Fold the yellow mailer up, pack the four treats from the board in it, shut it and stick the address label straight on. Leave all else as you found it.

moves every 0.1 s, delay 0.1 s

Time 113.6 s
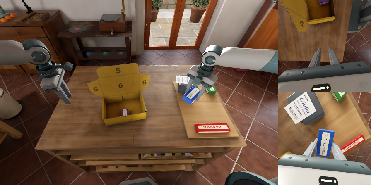C549 R572644365500600501569501428057e636556309 L409629351500600500516499401030e352533294 E491549

R443499496500476500500
R443499497500476501500
R443499497500476501500e462501532
R443499497500477501500e457500533
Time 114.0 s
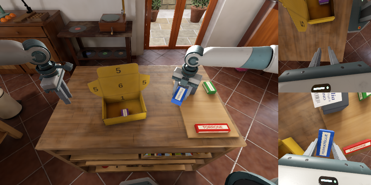C550 R554644365500600500586500450057e626557320 L409629350500600500516499401030e352533293 E491549

R439500496500480500500e452501534
R434501495500483500500e447504534
R430501495500485500500e444503533
R429502495500487501500
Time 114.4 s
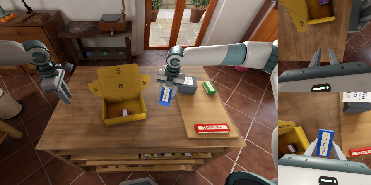C550 R533646364500600500596500470057e612558331 L409630350500600500516499401030e352534293 E491549

R429503495500487501500
R429502495501487501500
R429502495501487500500e434504522
R429502495501487500500
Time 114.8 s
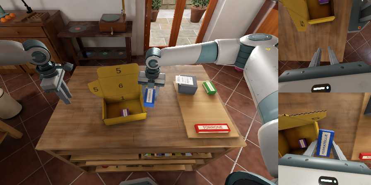C550 R510646364500600500599500485057e593559341 L409629350500600500516499401030e352533293 E491549

R429502496500487501500
R429502496500487501500
R430502496500487501500
R430502495501487501500e429506504
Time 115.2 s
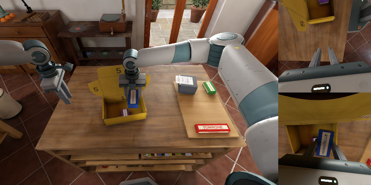C550 R487647363500600499600500500057e571561348 L409629350500600500516499401030e352533293 E491549

R430502495501488501500e430506500
R433502495501488501500e431505497
R452501496
hold
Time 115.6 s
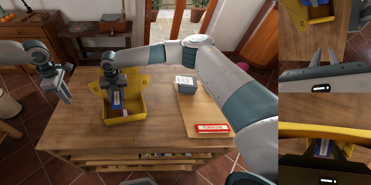C550 R464649363500600500599500514057e549563349 L409629350500600500516499401030e352533293 E491549

R493498499501498501500
hold
hold
R501499499500500500500
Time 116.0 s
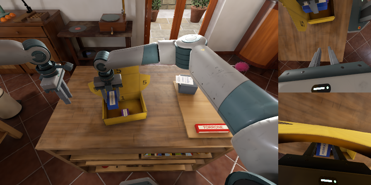C550 R460648363499600500599501517057e543563348 L409629350500600500516499401030e352533293 E491549

R500499499
hold
hold
R501519499
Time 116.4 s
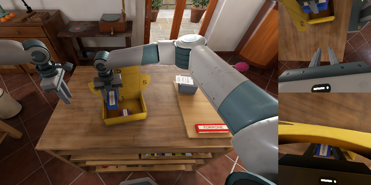C550 R460648363499600500599501517057e543563348 L409629350501600500516499401030e353533293 E491549

R501540499
R501558498500499500500
R501559498
R501547498e491529493
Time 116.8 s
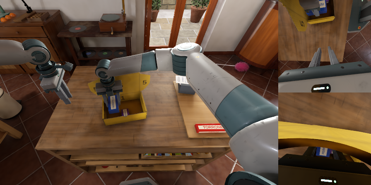C549 R460659363499600500599501517057e541569348 L409629350500600500516500401030e352533293 E491549

R502530498
R501514499
hold
hold
